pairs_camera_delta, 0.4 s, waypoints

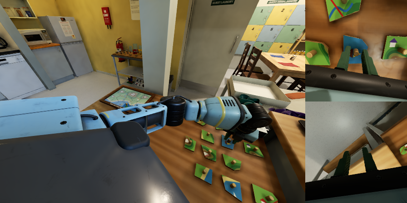R 427 361 -20, 0 79 61, -56 -51 65, 30. L 404 197 528, 11 69 71, 79 37 -48, 27. Base. Head 56 38. Camera 513, 0 -79 -61

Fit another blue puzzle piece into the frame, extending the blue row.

R: position x=+0 y=+0 z=+0 | L: position x=+0 y=+4 z=+3 rotation rx=+0.1 ry=+0.1 rz=+0.0 grip=-27 | base forward=+0 left=+0 turn_left=+0.0 | head pan=-0.1 tilt=+0.0
